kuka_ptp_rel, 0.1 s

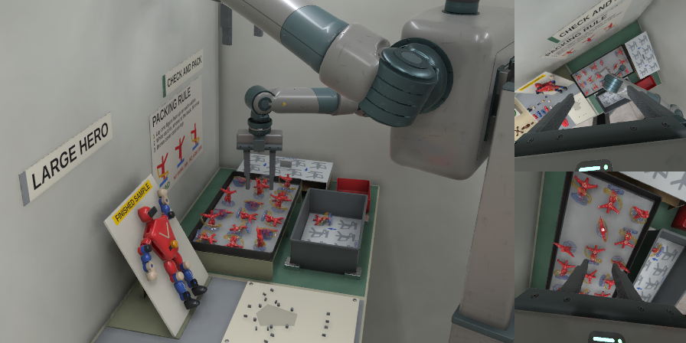R joints 51 26 -65 92 -123 97 115, 600 -141 145, -2 0 -100, -85 -52 2, 57. L joints 111 0 -89 66 -71 99 -112, 629 -91 585, 0 0 -100, 0 -100 0, 128. Torso joints 911. Base. Camera -278 1175 907, 51 -75 -41, -82 -57 2

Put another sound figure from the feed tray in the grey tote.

R: PTP_REL {A1 -0.08, A2 -0.15, A3 -0.26, A4 -0.01, A5 -0.50, A6 -0.27, A7 -0.02}
